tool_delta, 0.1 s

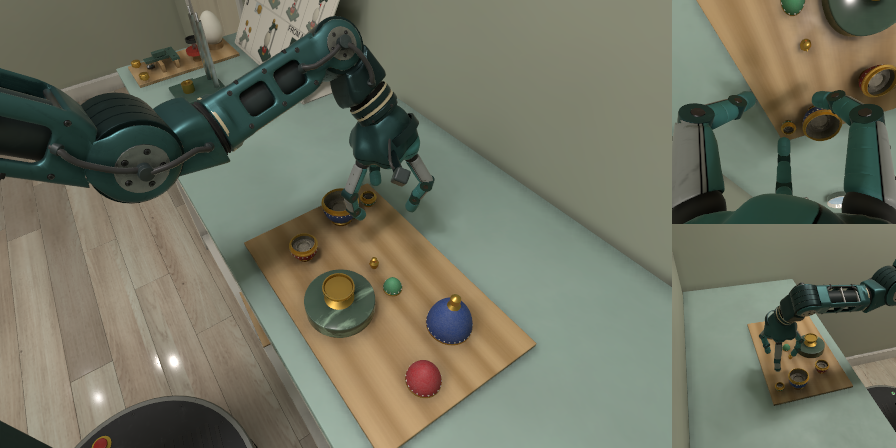R 46 471 485, 0 100 0, -93 0 36, 75, tips 0 -46 152, 39 23 153, -40 23 152. Camera 557, -4 74 68, 100 6 0

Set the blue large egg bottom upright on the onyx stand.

R500502494500500500501t500499500i500500500m500500500
